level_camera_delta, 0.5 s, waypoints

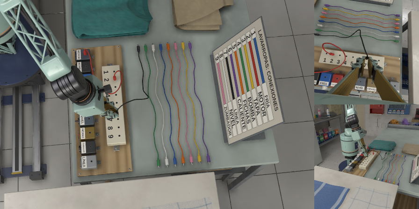R -111 1548 525, 34 94 4, 11 0 -99, 11. Base. Camera 1686, 4 94 34, 100 -4 0

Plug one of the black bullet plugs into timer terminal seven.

R500540503500500500489 B500500500
